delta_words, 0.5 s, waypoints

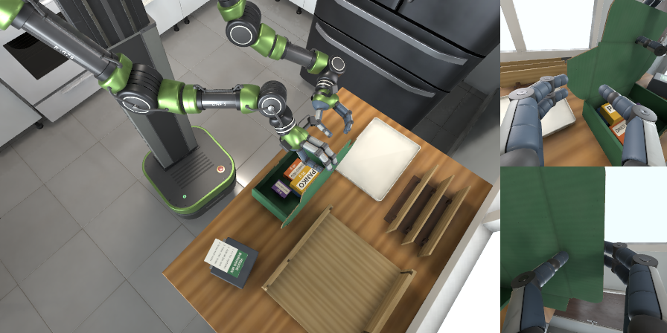R 209 716 315, 72 21 -66, 16 -98 -14, 46, tips 0 -32 146, 12 31 147, -12 31 147. L 291 809 485, 30 14 -94, -95 0 -30, 45, tips 0 31 145, 12 -31 146, -12 -31 146. Base. Camera 993, 0 92 40, 100 0 0

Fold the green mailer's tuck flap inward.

R left 18 down 7 away 15 tipnear 12 tipright 14 close 1t500501500i500500500m500500500 L right 1 near 1 tipaway 0 open 1t500500500i500500500m500501499 B500500500
